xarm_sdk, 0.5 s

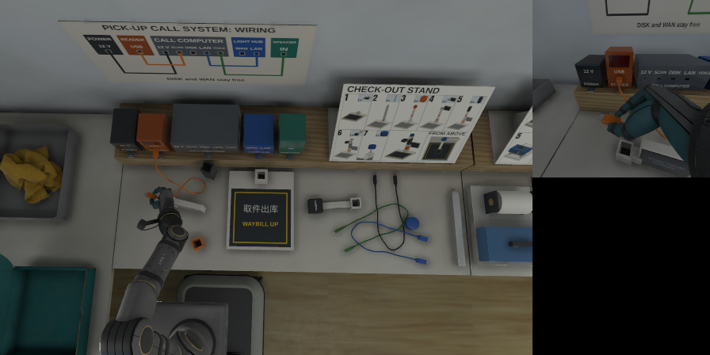R 506 139 138, 20 68 -71, 96 -29 0, 7, tips 13 25 104, 13 50 106, 6 38 53. Base. Camera 310 -221 1314, 22 0 -98, 2 -100 0
arm.set_servo_cartesian([506.4, 138.7, 138.4, -179.8, -44.9, 73.1])
arm.set_gripper_position(71)
arm.move_thumb(13.5, 24.7, 104.2)
arm.move_index(13.1, 49.8, 105.6)
arm.move_middle(5.5, 38.2, 52.6)
base.move(0.0, 0.0, 0.0)

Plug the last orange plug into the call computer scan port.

arm.set_servo_cartesian([536.4, 119.3, 150.5, -180.1, -44.5, 49.2])
arm.set_gripper_position(0)
arm.move_thumb(14.8, 34.7, 102.3)
arm.move_index(15.1, 39.8, 102.6)
arm.move_middle(5.5, 38.2, 52.4)
base.move(0.1, 0.1, 0.0)
